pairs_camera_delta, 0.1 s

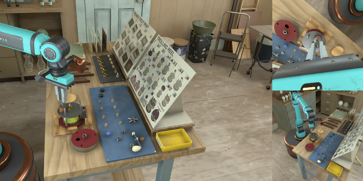R -311 33 1040, -6 83 55, -89 -29 35, 15. Camera 742, 6 -84 -54

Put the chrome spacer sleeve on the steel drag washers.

position x=-1 y=+17 z=+11 rotation rx=+0.0 ry=+0.1 rz=-0.1 grip=-14
